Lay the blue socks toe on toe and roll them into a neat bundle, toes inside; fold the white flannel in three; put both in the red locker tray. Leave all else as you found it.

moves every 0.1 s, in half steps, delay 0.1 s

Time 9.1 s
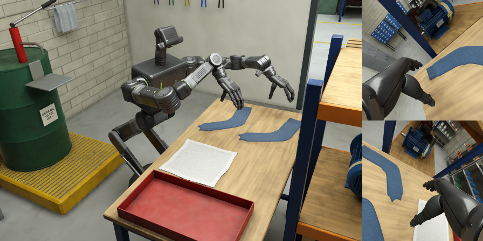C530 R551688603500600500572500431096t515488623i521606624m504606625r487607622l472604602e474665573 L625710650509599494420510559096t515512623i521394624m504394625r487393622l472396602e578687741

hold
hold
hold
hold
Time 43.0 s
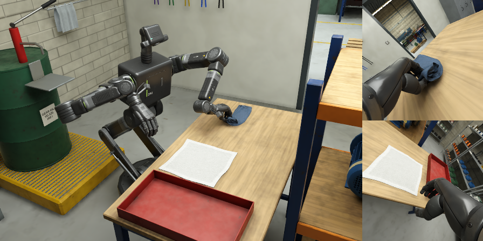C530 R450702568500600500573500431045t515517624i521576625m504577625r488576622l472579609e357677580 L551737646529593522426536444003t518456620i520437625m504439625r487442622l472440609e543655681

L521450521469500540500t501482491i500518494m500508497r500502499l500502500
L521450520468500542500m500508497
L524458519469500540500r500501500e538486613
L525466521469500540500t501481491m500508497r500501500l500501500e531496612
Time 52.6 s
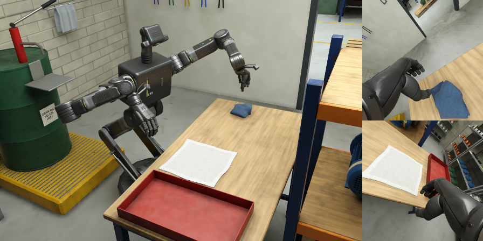C530 R450702568500600500573500431045t515517624i521576625m504577625r488576622l472579609e357677580 L582706685500600500451500413054t515488624i521418625m504418625r487417622l472416609e555648739

L497498501 B500498501
B500490504
B500480508
L495496497 B500469512
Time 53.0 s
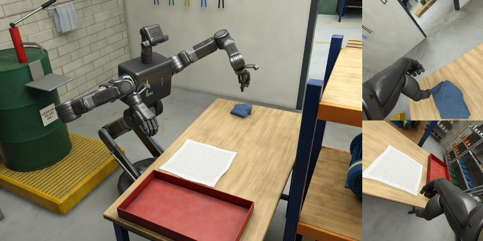C530 R450701567500600500573500432045t515517624i521576625m504577625r488576622l472579609e356677576 L581707685500600500452500412054t515488624i521418625m504418625r487417622l472416609e552648738

B501459516
B501450520
B501444522
B501439524
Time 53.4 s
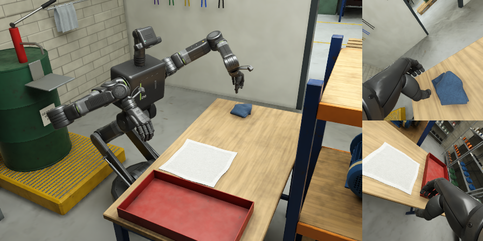C530 R444702554500600500576500436045t515517624i521576625m504577625r488576622l472579609e349677557 L568706679500600500456500410054t515488624i521418625m504418625r487417622l472416609e536648729

B502436526
B502435527
B502436526
B501437525
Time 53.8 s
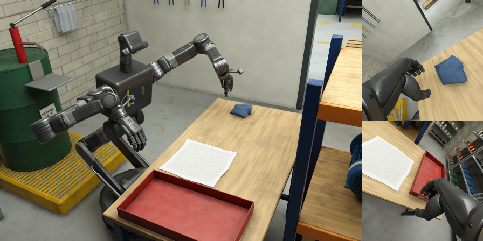C530 R437702535500600500581500442045t515517624i521576625m504577625r488576622l472579609e342677530 L551706669500600500464500407054t515488624i521418625m504418625r487417622l472416609e515648717

B501442523
B501447521
B501454519
B501463515
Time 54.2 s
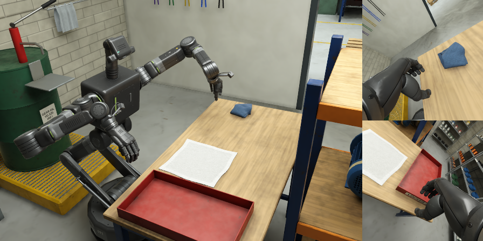C530 R431702517500600500585500447045t515517624i521576625m504577625r488576622l472579609e338677508 L537706658500600500470501405054t515488624i521418625m504418625r487417622l472416609e499649705

B500473511
B500483507
hold
hold
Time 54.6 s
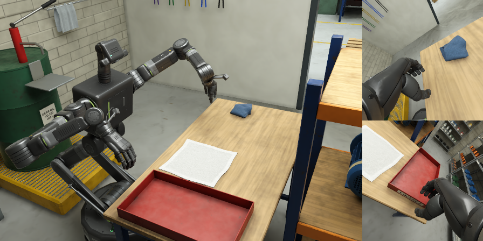C530 R430702510500600500586500450045t515517624i521576625m504577625r488576622l472579609e337677499 L531706654500600500473501404054t515488624i521418625m504418625r487417622l472416609e493649701

hold
hold
hold
hold
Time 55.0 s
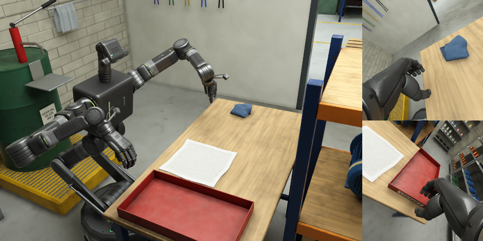C530 R430701510500600500586500450045t515517624i521576625m504577625r488576622l472579609e337677500 L531707655500600500473500404054t515488624i521418625m504418625r487417622l472416609e493648701

hold
hold
R505500503r500499500 L500500496500504500500t500498500i500501500r500501500
R538508505m500499500r500497500l500497500 L506506465500522500500t500494500i500505500m500505500r500505500l500504500
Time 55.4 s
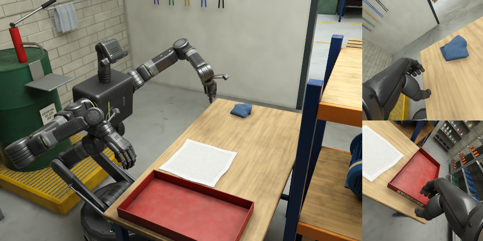C530 R430702510500600500586500450045t515517624i521576625m504577625r488576622l472579609e337677500 L531706654500600500473500404054t515488624i521418625m504418625r487417622l472416609e493648700

R572518507t501508499i500497500 L515514429500542500500
R592524508t500502500i500499500l500499500 L520520410500554500500i500505500m500505500r500505500l500504500
R597526508t500503500i500499500l500499500 L522520406500558500500t500496500i500505500m500505500r500505500l500504500
R596524510t501512498i500494499m500496500 L520518407498558499500e512498450
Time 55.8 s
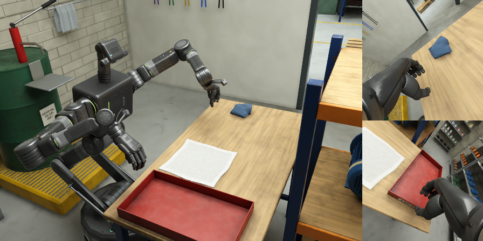C530 R445706511500600500586500450040t515521624i521575625m504576625r488574622l472576609e355677495 L534710640500600501445501416043t515482624i521424625m504424625r487423622l472420610e496649690

R593522511t500500501i500498500m500497500 L519518409498556499500i500501500m500501500l500503500e510498449
R593522511t500506499i500497500 L519516409498556499500t501490499i500504500m500502500
R594522509t499494501i500502501 L519518409500558500500t500501500i500500501m500500501
R595524507 L520518407498558499500t501495500i500504500m500503500
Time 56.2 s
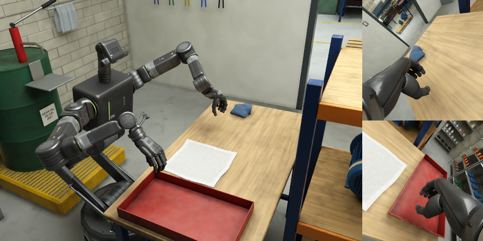C530 R465711512500600500586501450031t515526624i521571625m504573625r488574622l472576609e374678494 L539714620500600501417500445033t515475624i521428625m504427625r487426622l472424610e499649680

R594524509e587502514 L521518408498556499500t500504501i500499500m500500499
R593522511 L520518410498556499500m500500499
R594520509 L520518410498556499500m500499500e507516454
R594522509 L520518410498556499500
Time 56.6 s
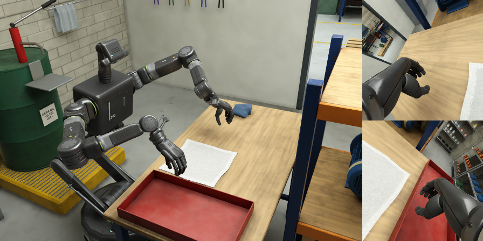C530 R485716514500600501586501450037t515521624i521573625m504573625r488574622l472576609e392679498 L543719601500600501402500482036t515478624i521428625m504428625r487426622l472424610e500653671

R594524509 L520516407498558499500
R594524509 L520520407498558499500
R594522509 L521518408498556499500
R594522509 L521518408498556499500
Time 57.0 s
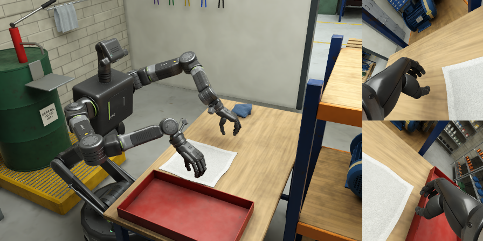C530 R505722515499600501586501450037t515521624i521573625m504573625r488574622l472576609e410681506 L547723582500600501403500522037t515479624i521427625m504427625r487426622l472424610e501659661

R586522507 L520516416498552499500
R554512504 L511508447498534499500e497524461
L504500479
R498494499
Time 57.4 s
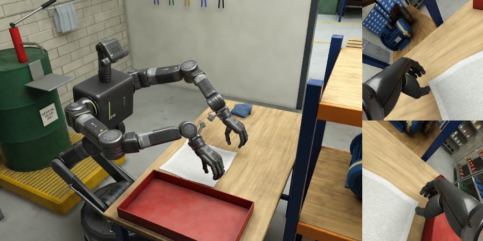C530 R520726516499600500586501450037t515521624i521573625m504573625r488574622l472576609e420682514 L550726567500600501414499550037t515479624i521427625m504427625r487426622l472424610e501664653

R496494500
hold
R500510500 L499512502
R500532500 L500532500
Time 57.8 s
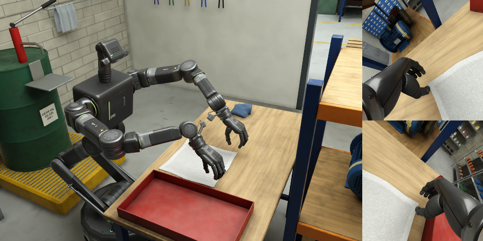C530 R520726516500600500586500450037t515521624i521573625m504573625r488574622l472576609e420682514 L550726567500600500414500550037t515479624i521427625m504427625r487426622l472424610e501665653

R499546502 L500546500
R499548502 L499548502
R498538499 L497538501
R497532501 L496532503
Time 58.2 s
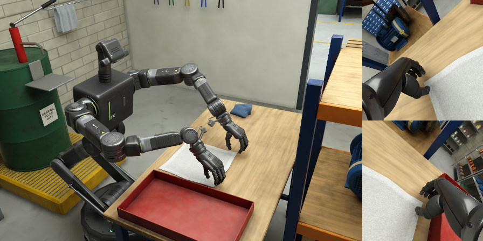C530 R520735516500600500586500450037t515521624i521573625m504573625r488574622l472576609e420687514 L551735567500600500414500550037t515479624i521427625m504427625r487426622l472424610e502670652

R497518501t500501500i500499500m500501501r500497500l500497500 L496518503t500498500r500503500l500503500
R495506502t501506499i500497499m500499500r500494500l500494500 L496508504t500493499i500503500m500501500r500506500l500506500
R492504503t500502500i500497500m500498500r500497500l500499500 L494504504t500498500i500502500m500502500r500502500l500501500
R494504504t500503500i500496500m500495500r500497500l500498500 L494504504t500497500i500505500m500504500r500503500l500503500
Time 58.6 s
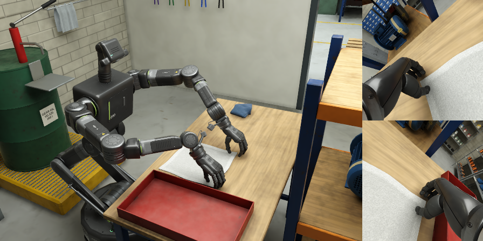C530 R519738516500600500586500450033t515524624i521571625m504573625r488569622l472572609e419688514 L550738567500600500414500550033t515476624i521429625m504428625r487430622l472428610e502671652

R494504504t500503500i500496500r500496500l500496500 L496504504t500497500i500505500m500504500r500504500l500504500
R493504505i500495500m500495500 L493504505t500497500i500505500m500504500
R491504504t500503500i500496500m500495500r500495500l500495500 L493504505t500497500i500505500m500504500r500505500l500505500
R493504505i500496500m500495500l500496500 L493504505t500497500i500504500m500504500
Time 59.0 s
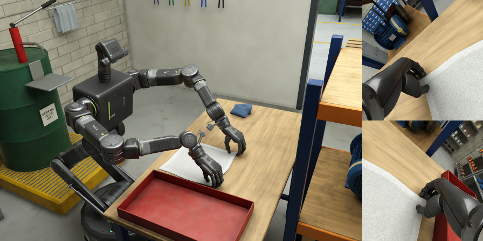C530 R518738517500600500586500450024t515528624i521566625m504567625r488565622l472568609e419688513 L549738568500600500413500550024t515472624i521434625m504433625r487434622l472432610e502671653

R493504505t500502501i500495500m500495500r500495500l500495500 L493504505i500505500m500504500r500505500l500505500e500494500
R493504505i500495500m500495500 L491504504t500498501m500504500
R491504504t501502501i500495500m500495500r500495500l500495500 L491506504t500498501i500505500m500505500r500505500l500505500
R491506504t501502501i500496500m500495500 L491506504t500498501m500505500
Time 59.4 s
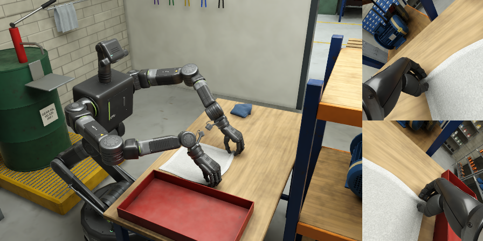C530 R517738518500600500586500450013t514533624i521560625m504561625r488560622l472563609e418688512 L548738568500600500413500550014t515467624i521440625m504438625r487439622l472437610e502669654

R493506505t501502501i500495500m500495500r500494500l501494500 L491506504t500497501i500506500m500505500r500506500l501506500
R493506505t501503501i500495500m500495500r500494500l501494500 L491506504t500497501i500506500m500505500r500506500l501506500
R493508505t501503501i500494500m500494500r500494499l500494500 Lt501497501i500506500m500505500r500506499l500506500
Rt501504500i500494499m500494499r500494499l500494500 Lt501496500i500507499m500505500r500506499l500506499
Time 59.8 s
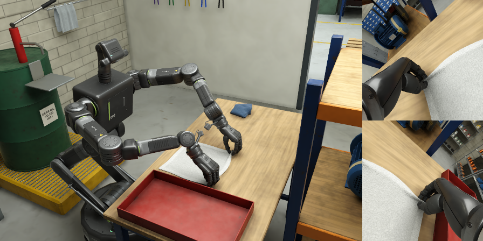C530 R516738518501600500586500450003t514538624i521556626m504556626r488553622l473555610e417688512 L547738569500600500413500550003t514462624i521444626m504444625r487446622l473444610e502669655

R491494504496500494500t501505500i500492499m500493499r500495500l500494500 L492494507496500494500t501495500i500509498m500505500r500506500l500506499
R481472511489500481500t501506498i499494498m501495498 L483472512489500481500t501496500i499504499m500506500
R475448514481500471500t502519493i498487495m501492496 L477450515484500470500t501498499m500507499
R471434517479500465500t504531486i498481492m501489494 L472434515481500466500t501488496i499508497m500504497
